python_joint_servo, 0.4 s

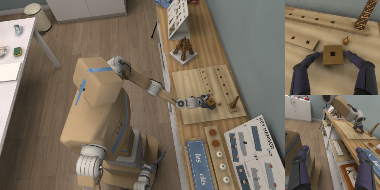R joints 2 44 -23 116 -53 10 107, 270 -95 124, 11 94 -33, 98 -5 19, 126, tips 0 -74 146, 0 74 147. L joints 42 2 -34 39 33 -46 126, 629 338 25, 62 45 -64, 58 -81 0, 70, tips 0 44 146, 0 -43 147. Torso joints 542. Base. Camera 377 -425 1381, -16 49 -86, 98 15 -9
right.servo_j([0.030, 0.766, -0.406, 2.033, -0.928, 0.166, 1.873])
right.gripper.move(0.126)
right.move_thumb(0.000, -0.074, 0.146)
right.move_index(0.000, 0.074, 0.147)
left.servo_j([0.727, 0.027, -0.587, 0.686, 0.583, -0.802, 2.205])
left.gripper.move(0.070)
left.move_thumb(0.000, 0.044, 0.146)
left.move_index(0.000, -0.043, 0.147)
torso.move(0.542)
base.move(0.000, 0.000, 0.000)

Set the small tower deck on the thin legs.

left.gripper.move(0.056)
left.move_thumb(0.000, 0.035, 0.146)
left.move_index(0.000, -0.035, 0.147)
